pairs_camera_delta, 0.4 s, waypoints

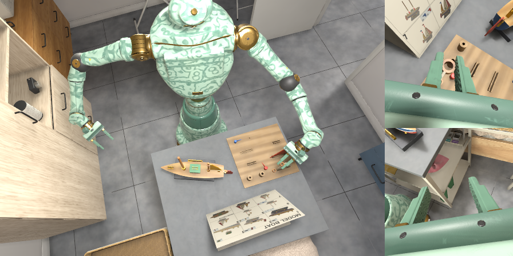R -482 84 1322, 64 69 34, -65 72 -24, 62. L 460 189 1208, -55 70 45, -62 -71 33, 19. Base. Camera 1414, -7 -37 -93

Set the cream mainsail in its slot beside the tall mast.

R: position x=+0 y=+0 z=+0 rotation rx=+0.0 ry=-0.1 rz=+0.1 | L: position x=-117 y=-37 z=-88 rotation rx=+0.1 ry=+1.4 rz=+4.6 grip=-19 | base forward=+0 left=+0 turn_left=+0.0
